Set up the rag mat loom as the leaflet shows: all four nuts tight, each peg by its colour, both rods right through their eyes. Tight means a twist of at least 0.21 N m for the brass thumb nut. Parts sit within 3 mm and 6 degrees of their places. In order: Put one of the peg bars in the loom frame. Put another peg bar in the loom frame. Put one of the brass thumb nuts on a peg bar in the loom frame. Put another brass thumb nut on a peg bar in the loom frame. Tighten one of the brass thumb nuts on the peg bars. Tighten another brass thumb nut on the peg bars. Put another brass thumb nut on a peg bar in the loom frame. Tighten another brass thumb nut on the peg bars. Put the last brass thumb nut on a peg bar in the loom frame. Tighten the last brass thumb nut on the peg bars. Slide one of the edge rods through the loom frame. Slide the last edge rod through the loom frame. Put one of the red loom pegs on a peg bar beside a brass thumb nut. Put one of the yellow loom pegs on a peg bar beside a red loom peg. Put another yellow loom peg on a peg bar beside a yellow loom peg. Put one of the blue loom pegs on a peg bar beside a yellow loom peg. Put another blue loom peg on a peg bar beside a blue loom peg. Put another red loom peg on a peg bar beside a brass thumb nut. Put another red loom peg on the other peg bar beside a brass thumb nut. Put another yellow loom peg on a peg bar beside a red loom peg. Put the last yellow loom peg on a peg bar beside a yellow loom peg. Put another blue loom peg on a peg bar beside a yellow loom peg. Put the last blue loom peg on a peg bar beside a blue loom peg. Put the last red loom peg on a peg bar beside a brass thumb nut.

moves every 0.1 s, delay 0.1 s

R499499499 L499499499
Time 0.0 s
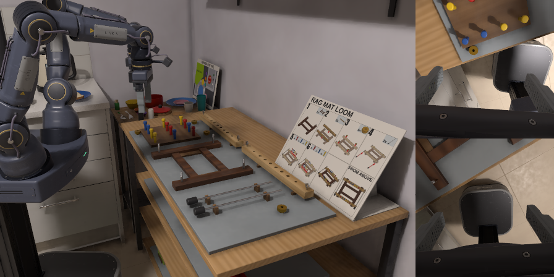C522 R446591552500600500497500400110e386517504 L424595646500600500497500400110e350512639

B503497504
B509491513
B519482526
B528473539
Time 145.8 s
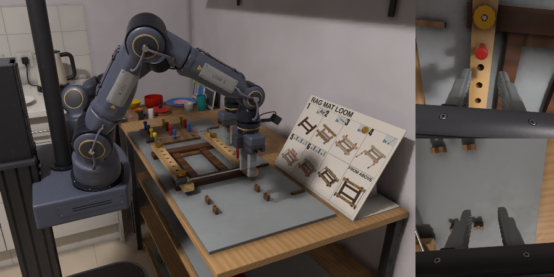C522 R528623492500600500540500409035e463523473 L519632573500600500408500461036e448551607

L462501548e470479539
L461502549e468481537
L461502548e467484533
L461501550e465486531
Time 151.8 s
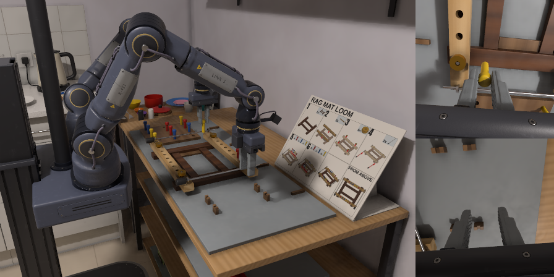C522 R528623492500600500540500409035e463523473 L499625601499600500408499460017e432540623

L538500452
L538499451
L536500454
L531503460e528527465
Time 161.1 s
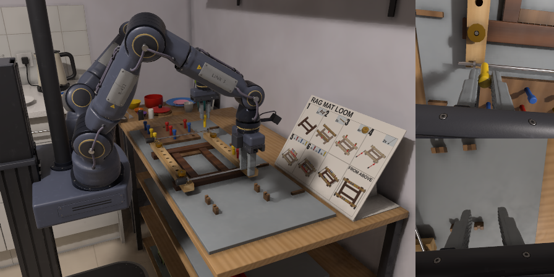C522 R528623492500600500540500409035e463523473 L499625617500600500408500460017e427541631

L530500444
L529499445
L529499446
L527501450
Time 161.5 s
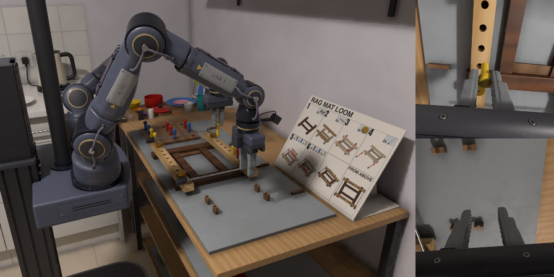C522 R528623492500600500540500409035e463523473 L513625592500600500408500460017e441546617

L523503455
L516506468
L509509482
L503507493
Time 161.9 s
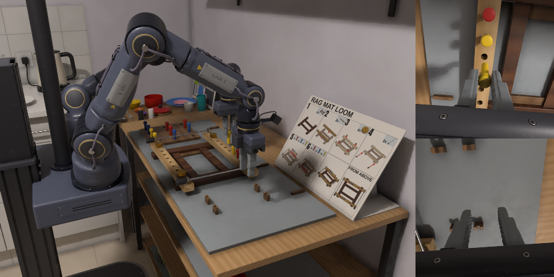C522 R528623492500600500540500409035e463523473 L520628578500600500408500460017e449552606

hold
hold
L499499501
L499500501
L498504502
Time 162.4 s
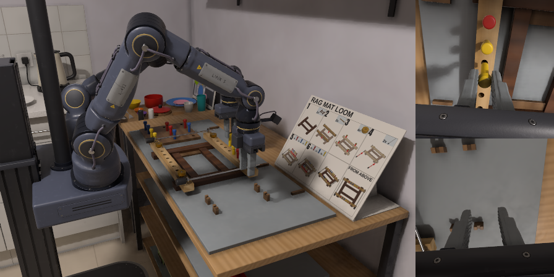C522 R528623492500600500540500409035e463523473 L521629577500600500408500460017e449552606

L498509502
L498511502
L498511502
L498510501
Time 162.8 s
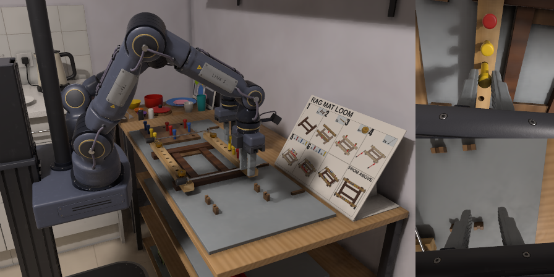C522 R528623492500600500540500409035e463523473 L520634578500600500408500460017e450554606

L499511500
L499511500
L499510500
L499505500
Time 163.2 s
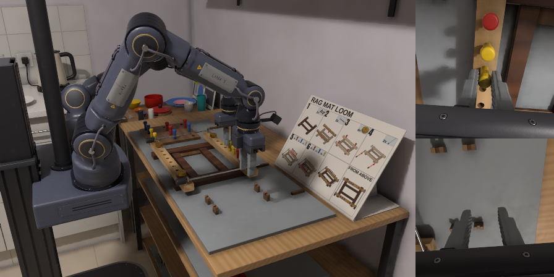C522 R528623492500600500540500409035e463523473 L520639578500600500408500460017e451556606

hold
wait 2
L498500501500501500519
hold
hold
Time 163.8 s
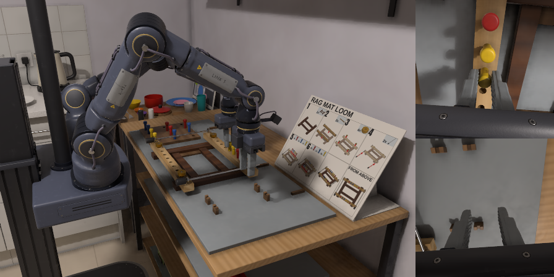C522 R528623492500600500540500409035e463523473 L520639578500600500408500461019e451556607

hold
L499499500
hold
L499497500
L498488501e498498503
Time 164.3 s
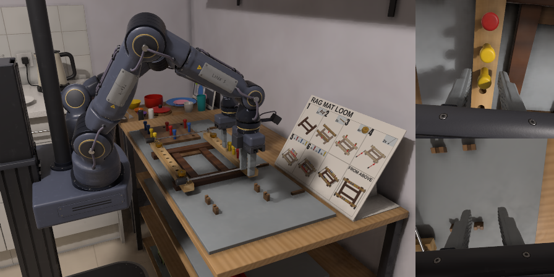C522 R528623492500600500540500409035e463523473 L520639578500600500408500461036e451556606

L495479504
L482481516
L467489528
L458497537
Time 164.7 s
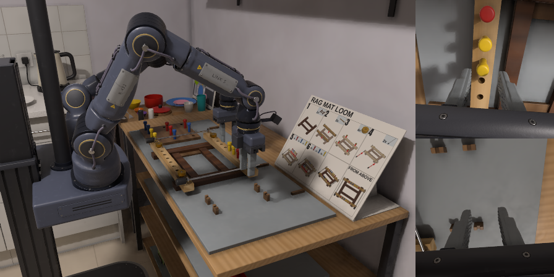C522 R528623492500600500540500409035e463523473 L515632582500600501408500461036e444549614

L455501540
L454503541
L454504541
L454504540e462487527
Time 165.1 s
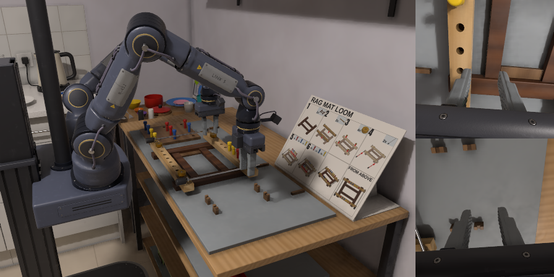C522 R528623492500600500540500409035e463523473 L497633599501600500408501461036e429539627

L453503541
L453503541
L455503539
L458503536
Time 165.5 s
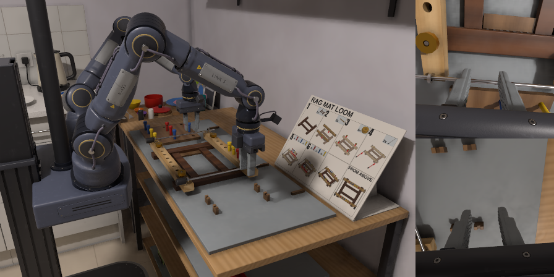C522 R528623492500600500540500409035e463523473 L477635617501600500408501461036e411533636

L463502532
L472502525
L481501516
L491500507
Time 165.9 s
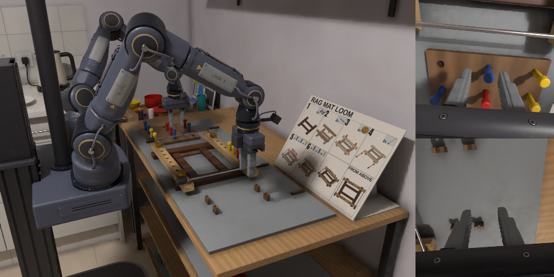C522 R528623492500600500540500409035e463523473 L464636630500600500408500461036e400530638

L496500502
hold
hold
L499508500
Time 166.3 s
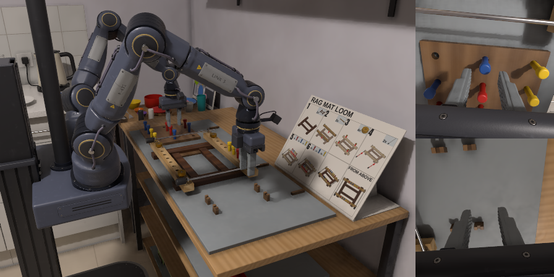C522 R528623492500600500540500409035e463523473 L462636631500600500408500461036e400530638

L499516500
L499518500
L499515500500499500477
L499510500
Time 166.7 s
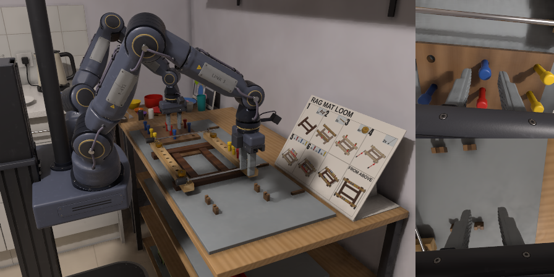C522 R528623492500600500540500409035e463523473 L462643631500600500408500461036e403533640

L499505499
L499502499
hold
hold
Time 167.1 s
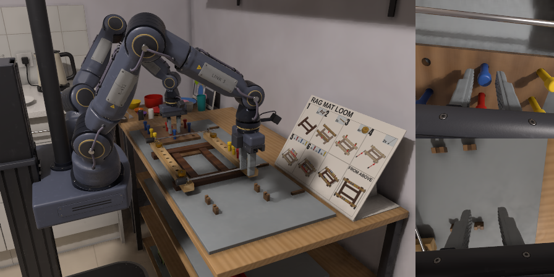C522 R528623492500600500540500409035e463523473 L462645631500600500408500460017e404534640

hold
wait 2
L499487500
L500474499
L505461495
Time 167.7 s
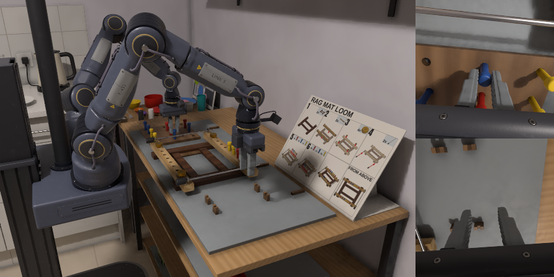C522 R528623492500600500540500409035e463523473 L462641631500600500408500460017e402531638

L512456490
L526465478
L539482468e530509497
L547494463e543516496
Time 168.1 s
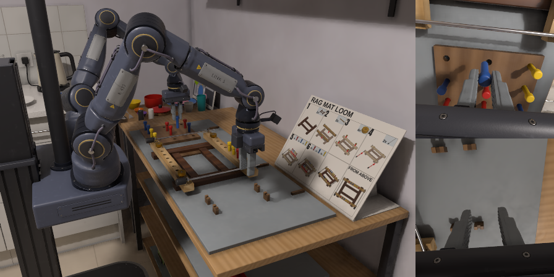C522 R527623492500600500540500409035e463523473 L470626624500600500408500460017e405530635

L549498461
L548499460
L547499461
L549500460
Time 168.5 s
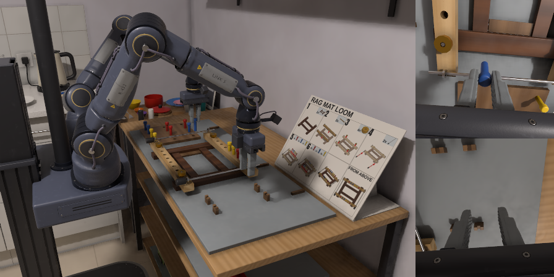C522 R528623492500600500540500409035e463523473 L491625608499600500408499460017e425537628

L548500461
L543501465
L539502468
L526507479
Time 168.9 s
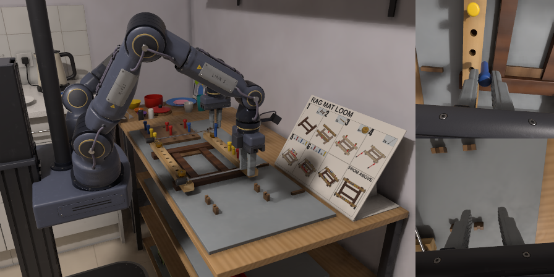C522 R528623492500600500540500409035e463523473 L511626591499600500408499460017e442547615

L513510488
L504507495
hold
hold
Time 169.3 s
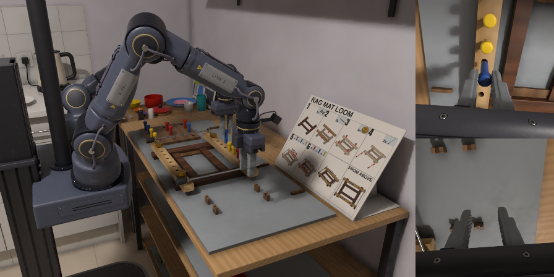C522 R528623492500600500540500409035e463523473 L517629586500600500408500460017e446550612

L499499501
hold
L498502501
L497506503
L497509504
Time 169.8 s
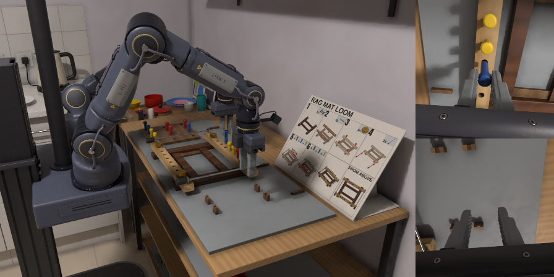C522 R528623492500600500540500409035e463523473 L517630586500600500408500460017e446550613

L498511502
L498511501
L499511500
L499511500
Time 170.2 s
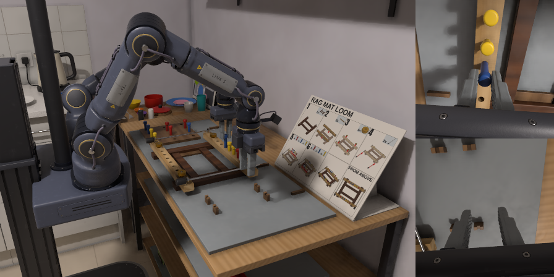C522 R528623492500600500540500409035e463523473 L517635587500600500408500460017e447552613

L499511501
L499508501
hold
hold
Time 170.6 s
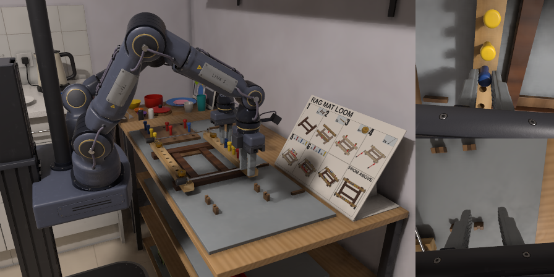C522 R528623492500600500540500409035e463523473 L517639587500600500408500460017e447554613

hold
hold
hold
L498499501
L498499502
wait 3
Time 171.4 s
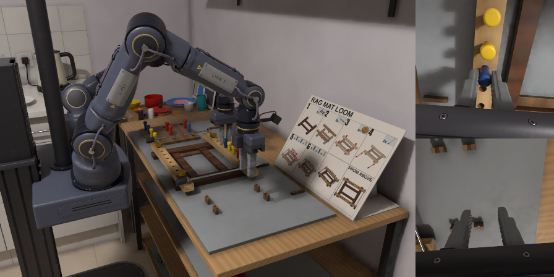C522 R528623492500600500540500409035e463523473 L516639587500600500408500460017e447553614

L499500501500501500519
hold
L499499501500500500500
hold
hold
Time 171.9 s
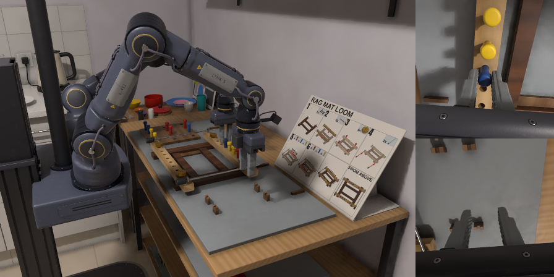C522 R528623492500600500540500409035e463523473 L516639587500600500408500461032e447554614

hold
L498494500
L498483501
L492480510
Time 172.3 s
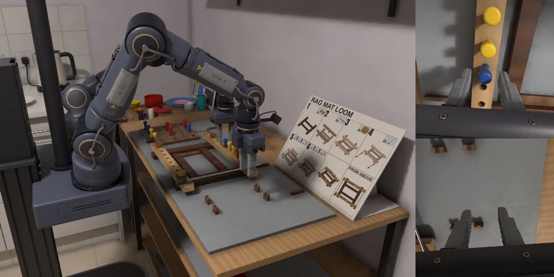C522 R528623492500600500540500409035e463523473 L516636588500600500408500461036e446552614

L482485527e482488522
L474493542
L471500547
L469503549
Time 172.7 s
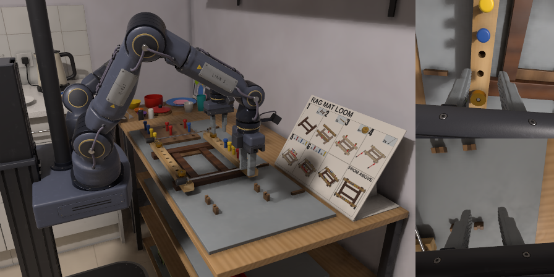C522 R528623492500600500540500409035e463523473 L507632603500600500408500461036e437546625

L468503551
L468503550
L469503549
L469503549
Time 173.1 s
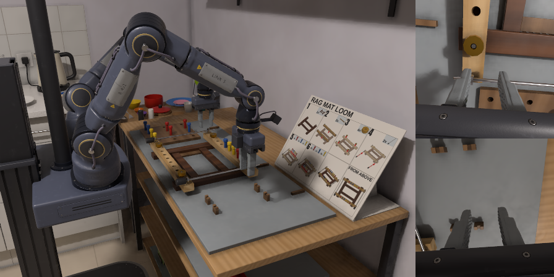C522 R528623492500600500540500409035e463523473 L494634625500600500408500461036e423542636

L469503550e471499521
L470504548
L472503544
L478502535
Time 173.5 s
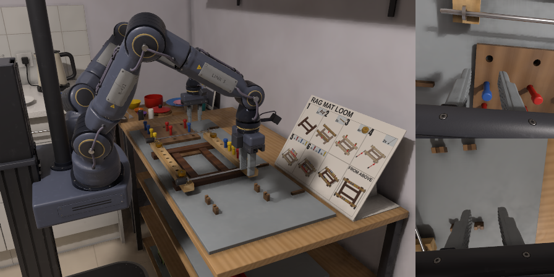C522 R528623492500600500540500409035e463523473 L482636645500600500408500461036e412542643

L484501525
L490500515
hold
hold
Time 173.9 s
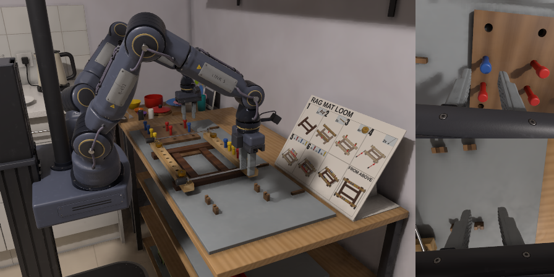C522 R528623492500600500540500409035e463523473 L477636653500600500408500461036e408541645

hold
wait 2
L499500499
L499500498
hold
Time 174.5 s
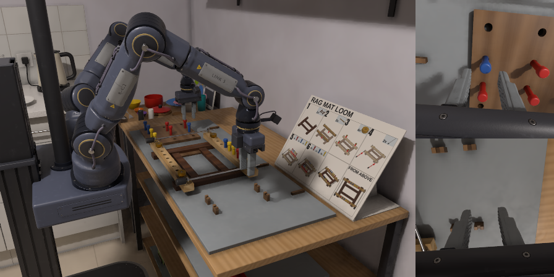C522 R528623492500600500540500409035e463523473 L477636652500600500408500461036e408541645

hold
L500499500
L500500500
L499508499
L499516499
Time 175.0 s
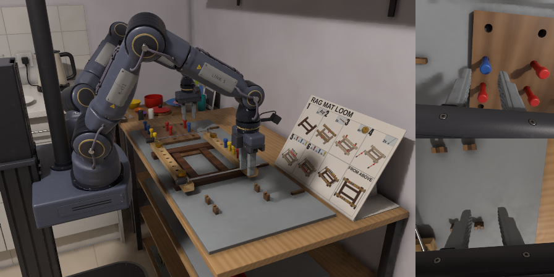C522 R528623492500600500540500409035e463523473 L478637652500600500408500461036e409542646

L499518500
L499515500500500500477
L499510500
L499505500
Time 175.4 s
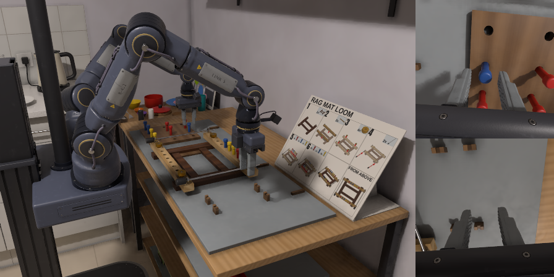C522 R528623492500600500540500409035e463523473 L478644652499600500408499461036e411545647

hold
hold
hold
hold
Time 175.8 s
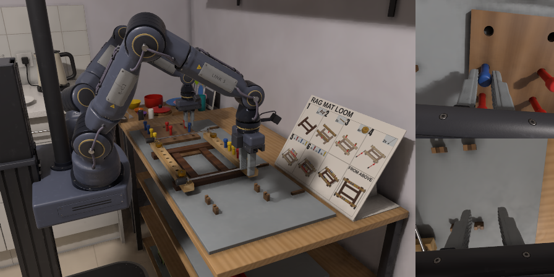C522 R528623492500600500540500409035e463523473 L477645652499600500408499461017e411545647

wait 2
L499488499
L499475499
L502462495
L507456488
